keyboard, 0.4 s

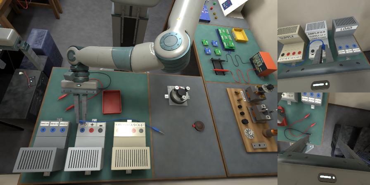R -395 511 332, 0 100 0, -100 0 -1, 128. L -157 604 150, 2 64 -77, -100 0 -2, 13. Base. Camera 722, 13 89 43, 99 -14 0

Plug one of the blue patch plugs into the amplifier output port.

L> a3 f6 s6 x12
